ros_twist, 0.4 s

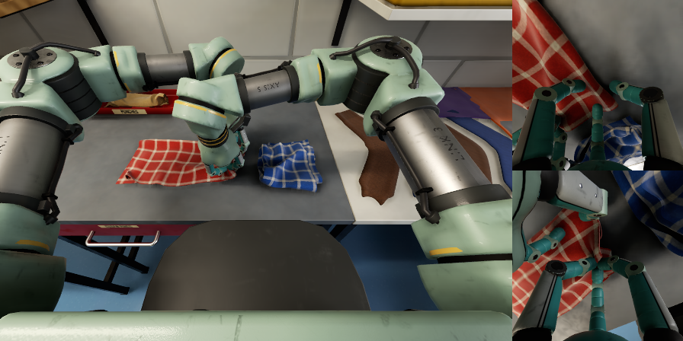R 433 82 806, 27 -2 -96, -91 -32 -25, 2, tips 0 -10 143, 7 4 143, -8 4 142. L 523 72 795, -1 0 -100, 98 -17 -1, 41, tips 0 29 147, 25 -14 146, -24 -14 146. Base. Head 0 52. Camera 100 1 1208, 62 0 -78, 0 -100 0

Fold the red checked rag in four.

right_twist: {linear: {x: 0.000, y: 0.000, z: 0.000}, angular: {x: 0.00, y: 0.00, z: 0.00}}
right_gripper: {position: 0.017}
right_thumb: {thumb_x: 0.000, thumb_y: 0.000, thumb_z: 0.000}
right_index: {index_x: 0.000, index_y: 0.000, index_z: 0.000}
right_middle: {middle_x: 0.000, middle_y: 0.000, middle_z: 0.000}
left_twist: {linear: {x: 0.000, y: 0.000, z: 0.003}, angular: {x: 0.00, y: 0.00, z: 0.00}}
left_gripper: {position: 0.027}
left_thumb: {thumb_x: 0.000, thumb_y: -0.012, thumb_z: -0.004}
left_index: {index_x: -0.013, index_y: 0.006, index_z: -0.005}
left_middle: {middle_x: 0.011, middle_y: 0.006, middle_z: -0.004}
cmd_vel: {linear: {x: 0.000, y: 0.000}, angular: {z: 0.000}}
head: {pan: 0.00, tilt: 0.00}
